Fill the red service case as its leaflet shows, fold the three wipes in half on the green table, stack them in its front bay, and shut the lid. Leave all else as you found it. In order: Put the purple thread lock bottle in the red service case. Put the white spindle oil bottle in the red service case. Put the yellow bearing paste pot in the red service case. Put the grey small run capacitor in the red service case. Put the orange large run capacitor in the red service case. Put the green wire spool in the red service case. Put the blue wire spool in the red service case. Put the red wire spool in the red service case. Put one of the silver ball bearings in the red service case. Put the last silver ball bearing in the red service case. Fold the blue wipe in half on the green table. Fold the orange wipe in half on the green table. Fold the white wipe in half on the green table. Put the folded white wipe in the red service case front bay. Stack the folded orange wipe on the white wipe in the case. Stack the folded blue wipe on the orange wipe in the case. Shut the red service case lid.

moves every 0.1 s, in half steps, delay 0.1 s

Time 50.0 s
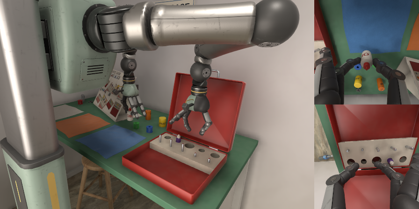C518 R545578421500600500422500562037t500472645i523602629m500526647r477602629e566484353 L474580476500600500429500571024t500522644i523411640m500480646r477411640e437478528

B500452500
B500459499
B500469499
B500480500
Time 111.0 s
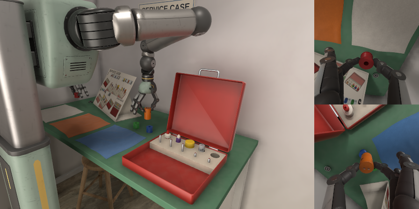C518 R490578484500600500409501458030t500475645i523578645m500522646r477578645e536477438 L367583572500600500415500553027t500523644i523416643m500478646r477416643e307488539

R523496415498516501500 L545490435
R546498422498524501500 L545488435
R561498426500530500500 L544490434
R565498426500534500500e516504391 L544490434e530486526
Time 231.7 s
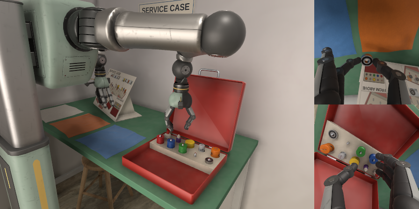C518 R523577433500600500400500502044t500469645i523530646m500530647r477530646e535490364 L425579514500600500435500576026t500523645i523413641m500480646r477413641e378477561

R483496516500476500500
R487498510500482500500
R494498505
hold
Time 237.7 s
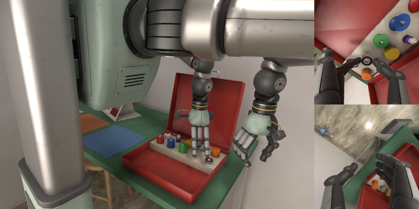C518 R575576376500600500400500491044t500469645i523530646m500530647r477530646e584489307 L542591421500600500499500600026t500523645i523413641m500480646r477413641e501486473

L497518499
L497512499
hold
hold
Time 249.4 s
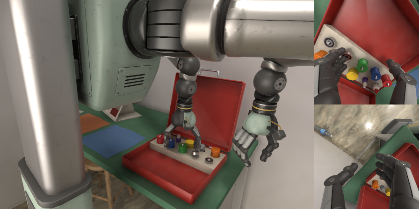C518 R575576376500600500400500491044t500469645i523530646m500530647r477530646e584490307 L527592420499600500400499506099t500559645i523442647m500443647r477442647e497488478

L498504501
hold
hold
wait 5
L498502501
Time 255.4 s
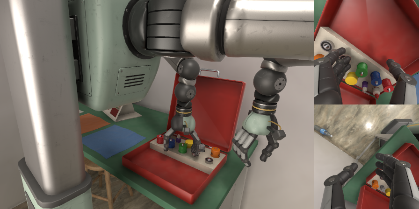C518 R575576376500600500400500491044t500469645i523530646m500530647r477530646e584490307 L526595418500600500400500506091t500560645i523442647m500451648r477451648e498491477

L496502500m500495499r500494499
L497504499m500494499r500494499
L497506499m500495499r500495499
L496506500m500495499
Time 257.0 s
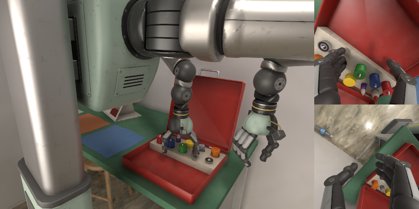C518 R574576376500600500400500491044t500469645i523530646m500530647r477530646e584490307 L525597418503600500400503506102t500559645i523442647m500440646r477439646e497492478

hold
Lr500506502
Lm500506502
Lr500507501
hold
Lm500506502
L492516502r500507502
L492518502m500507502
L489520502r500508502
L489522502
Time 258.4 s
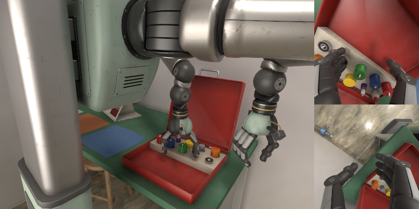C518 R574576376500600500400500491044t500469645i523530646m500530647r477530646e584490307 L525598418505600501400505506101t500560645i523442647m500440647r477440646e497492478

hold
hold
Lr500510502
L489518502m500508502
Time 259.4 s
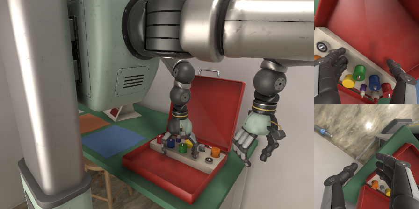C518 R575576376500600500400500491044t500469645i523530646m500530647r477530646e584490307 L525599418505600501400505506100t500560645i523442647m500441646r477442646e497493478

hold
Lr500508502
hold
L495514503m500510502r500504502
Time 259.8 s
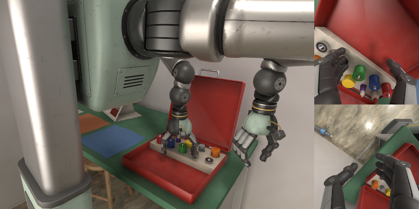C518 R574576376500600500400500491044t500469645i523530646m500530647r477530646e584490307 L525599418505600501400505506101t500560645i523442647m500441647r477446647e497493478

L497508502
L499504503r500502501
L503498501
L501494502m500504500r500499500
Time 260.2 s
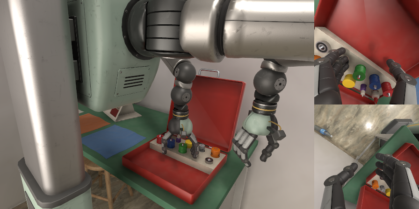C518 R575576376500600500400500491044t500469645i523530646m500530647r477530646e584490307 L525598418502600500400502507095t500560645i523442647m500447648r477448648e498492477

L501490502m500498500r500497500
L504490500m500493499r500496499
L509494499r500495499
L508498498m500495499r500496499
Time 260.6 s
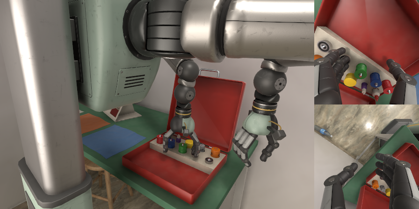C518 R575576376500600500400500491044t500469645i523530646m500530647r477530646e584490307 L527597418499600500400499506096t500560645i523442647m500446648r477445648e498491477

L502500499m500497499
L497502499r500499499
L497504499
L496504500
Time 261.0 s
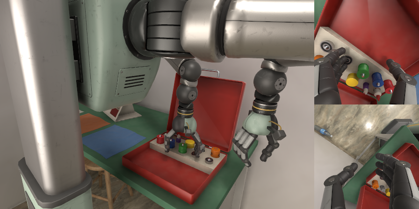C518 R575576376500600500400500491044t500469645i523530646m500530647r477530646e584490307 L528597418499600500400499506099t500559645i523442647m500442647r477442647e498492476

L496506500
L496508500
L494508501
L494510501
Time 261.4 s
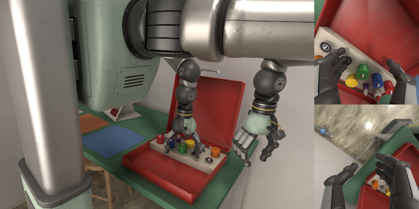C518 R575576376500600500400500491044t500469645i523530646m500530647r477530646e584490307 L528597418500600500400500506100t500559645i523442647m500441646r477442646e498492476

L494512501
L494514501
L492514502m500502501r500501501
L491514501m500504501r500502501
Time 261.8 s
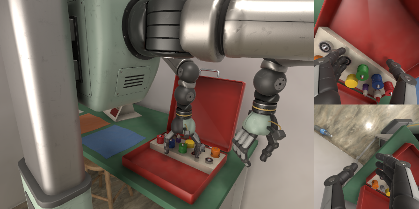C518 R575576376500600500400500491044t500469645i523530646m500530647r477530646e584490307 L527598418502600500400502506102t500559645i523442647m500440646r477440646e498493477

L491516501r500503501
L491516501m500506501r500505501
L489516502m500507502
Lm500508502r500506502
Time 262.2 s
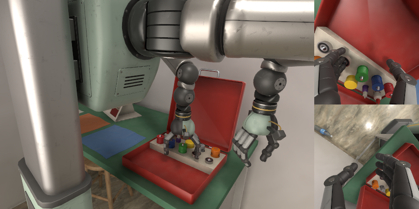C518 R575576376500600500400500491044t500469645i523530646m500530647r477530646e584490307 L527599418502600500400502506104t500559645i523442647m500438646r477438646e498493477

Lm500509502r500508502
Lm500511502
Lm500512502r500510503
Lm500513502
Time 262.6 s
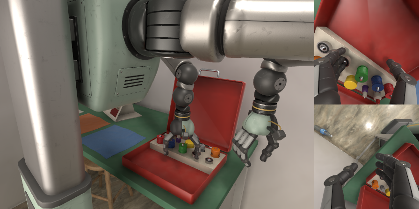C518 R575576376500600500400500491044t500469645i523530646m500530647r477530646e584490307 L527599418503600500400503506104t500560645i523442647m500437646r477438646e498494477

Lm500513502r500511503
Lm500514502r500512502
L489514502m500514502r500512502
Lm500515502r500513502
hold
L489510502m500516503r500513502
L491506501r500514502
L494500501m500516503
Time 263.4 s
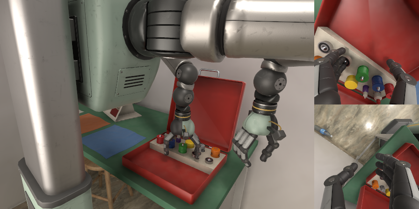C518 R575576376500600500400500491044t500469645i523530646m500530647r477530646e584490307 L527599418504600500400504506102t500560645i523442647m500439646r477440646e498494477

L494496501m500516502r500513502
L494494501
L493494500m500510501r500506501
L491496501m500505500r500502500
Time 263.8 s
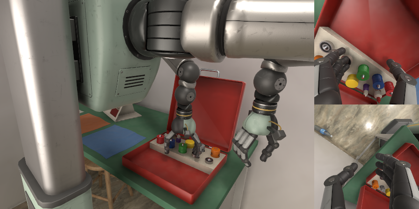C518 R575576376500600500400500491044t500469645i523530646m500530647r477530646e584490307 L528598418501600500400501506093t500560645i523442647m500449648r477449648e498493477

L487498501m500501500r500499500
Lm500499500r500493499
L493500500m500497500r500492499
L496502500m500496500r500493499
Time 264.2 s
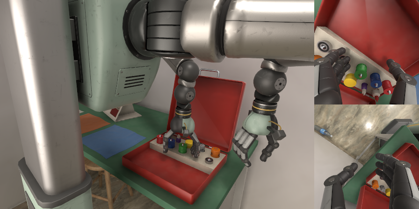C518 R575576376500600500400500491044t500469645i523530646m500530647r477530646e584490307 L526597418500600500400500506091t500560645i523442647m500451648r477450648e498492477

L496504500m500495499
L498506501m500495499
L496506500m500495499
L496508500m500494499r500499499
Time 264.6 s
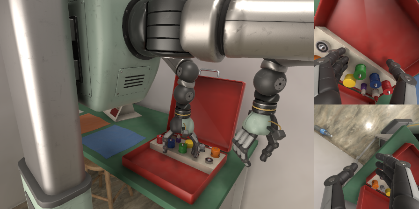C518 R575576376500600500400500491044t500469645i523530646m500530647r477530646e584490307 L526598418500600500400500506094t500559645i523442647m500447647r477443647e498493477

L496508500
L496510500m500497500e502498496
L496512500m500498500e502500496
L496512500r500500501
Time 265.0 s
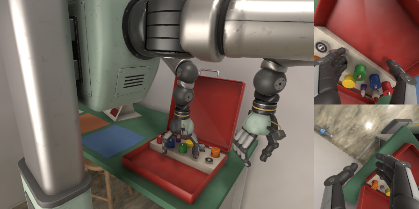C518 R575576376500600500400500491044t500469645i523530646m500530647r477530646e584490307 L525598418501600500400501506100t500559645i523442647m500441646r477442646e498492477

L496514500
L496516500m500501501
L494518501r500502502
Lm500502501r500503502
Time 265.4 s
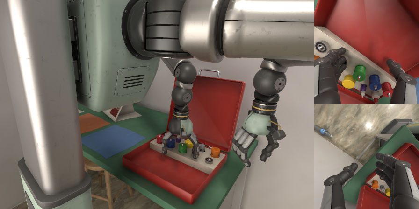C518 R574576376500600500400500491044t500469645i523530646m500530647r477530646e584490307 L525599418503600501400503506102t500559645i523442647m500440646r477440646e498493477

Lr500504502
Lm500503502r500505502
Lm500504502
Lr500506502
Lm500505502
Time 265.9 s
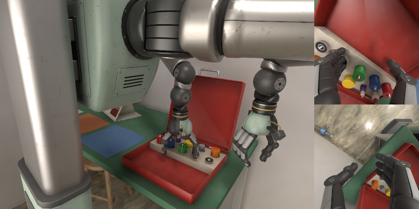C518 R574576376500600500400500491044t500469645i523530646m500530647r477530646e584490307 L525599418504600501400504506101t500560645i523442647m500440646r477440646e497493478

Lr500506502
Lr500507502
Lm500505501r500507501
hold
L494518501m500506501r500507501
L491518501
L489520502r500507502
L489522502m500506502
L489522502r500508502
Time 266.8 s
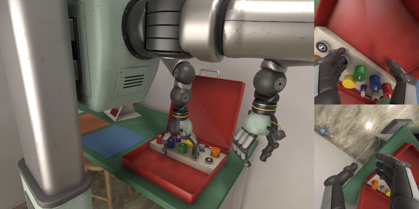C518 R575576376500600500400500491044t500469645i523530646m500530647r477530646e584490307 L525599418505600501400505506101t500560645i523442647m500440646r477440646e497493478

L489522502m500507502
Lr500509502
Lm500508502
Lr500510502
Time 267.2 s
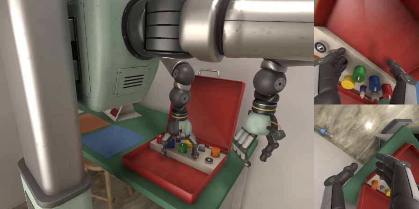C518 R574576376500600500400500491044t500469645i523530646m500530647r477530646e584490307 L525600418505600501400505506101t500560645i523442647m500441646r477441646e497493478

hold
Lm500509502
hold
Lm500509503r500511503
Lm500510503
hold
Lr500511502
L492516502m500510502
L497506502r500511502
L498496501
L498484501m500509501r500510501
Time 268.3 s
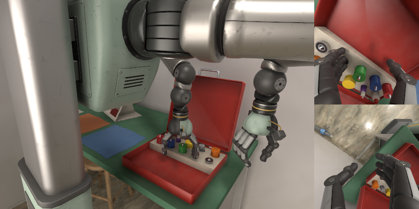C518 R575576376500600500400500491044t500469645i523530646m500530647r477530646e584490307 L526599418503600500400503506096t500560645i523442647m500445648r477446648e498493478

L500470500
L503456501m500496499r500496499
L503454501m500493499r500492499
L503456501m500492499r500491499
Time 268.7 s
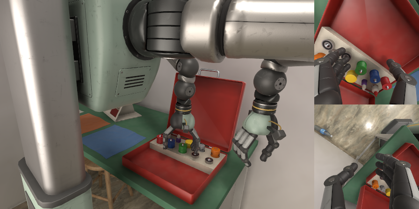C518 R575576376500600500400500491044t500469645i523530646m500530647r477530646e584490307 L526592418500600500400500506094t500560645i523442647m500448648r477449648e498489478

L502466499m500495499
L500482500r500497499
hold
hold
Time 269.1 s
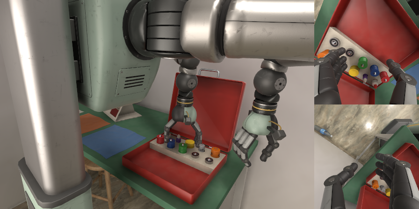C518 R575576376500600500400500491044t500469645i523530646m500530647r477530646e584490307 L527586418499600500400499506099t500559645i523442647m500442647r477442647e497485478

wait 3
L497502499
hold
L497500499
hold
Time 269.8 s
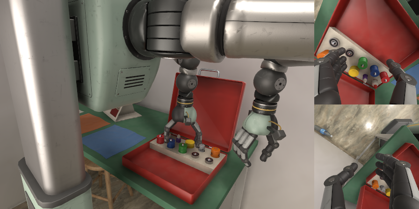C518 R575576376500600500400500491044t500469645i523530646m500530647r477530646e584490307 L527587418499600500400499506099t500559645i523442647m500442647r477442647e497485478

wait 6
L497512499
L499526498e506512494
L499536498
L499538498
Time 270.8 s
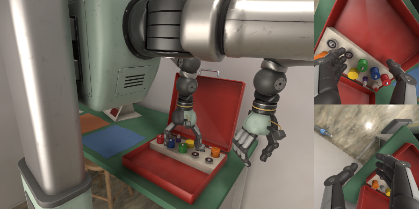C518 R575576376500600500400500491044t500469645i523530646m500530647r477530646e584490307 L527590418499600500400499506100t500559645i523442647m500442647r477442647e498487477

L499532498
L500524500
L497518499
L497512499
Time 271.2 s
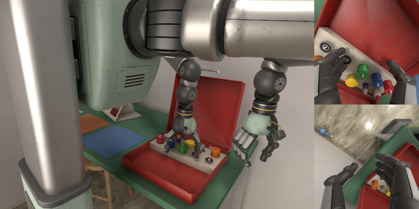C518 R575576376500600500400500491044t500469645i523530646m500530647r477530646e584490307 L527597418499600500400499506100t500559645i523442647m500442647r477442647e498492476

L496508500
L494506501
L494508501
L494510501m500501500
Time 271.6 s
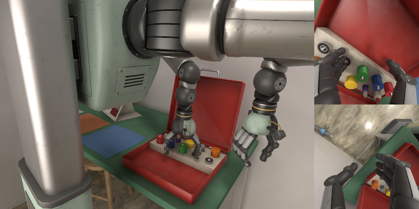C518 R575576376500600500400500491044t500469645i523530646m500530647r477530646e584490307 L527599418500600500400500506100t500559645i523442647m500441646r477441646e498493476

L494510501
L493512500r500502501
Lm500503501
Lr500503501
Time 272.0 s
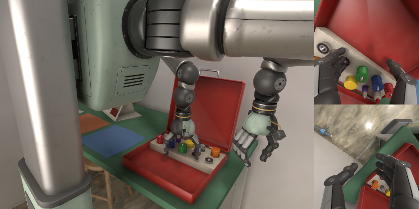C518 R575576376500600500400500491044t500469645i523530646m500530647r477530646e584490307 L527599418502600501400502506102t500559645i523442647m500440646r477440646e498493476

Lm500504501r500504501
hold
Lm500505501r500505501
hold
Lm500505502
Lm500505502r500505502
Lm500505502
Lr500505502
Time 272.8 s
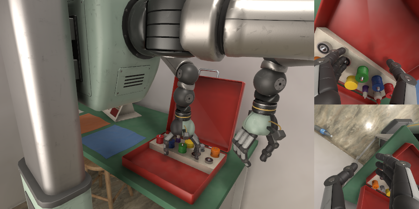C518 R575576376500600500400500491044t500469645i523530646m500530647r477530646e584490307 L527599418502600500400502506101t500560645i523442647m500441646r477441646e498494477

Lm500505501r500505501
Lm500505501r500505501
Lm500505501r500505501
Lm500505501r500505501
L493510500
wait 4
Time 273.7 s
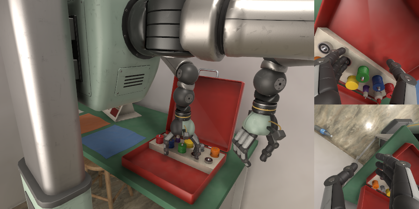C518 R575576376500600500400500491044t500469645i523530646m500530647r477530646e584490307 L527599418503600501400503506099t500560645i523442647m500442647r477442647e498494477

hold
hold
hold
Lm500504501
Lr500503501
hold
Lm500503501
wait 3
Lr500502501
hold
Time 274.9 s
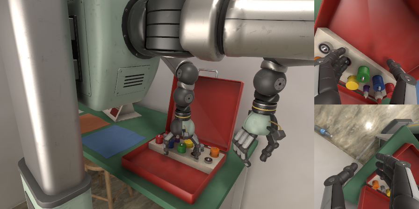C518 R575576376500600500400500491044t500469645i523530646m500530647r477530646e584490307 L527599418503600501400503506099t500560645i523442647m500443647r477443647e498494477

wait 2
Lm500502501
hold
L495508499r500501500
L497500499
L497490499
L497478499
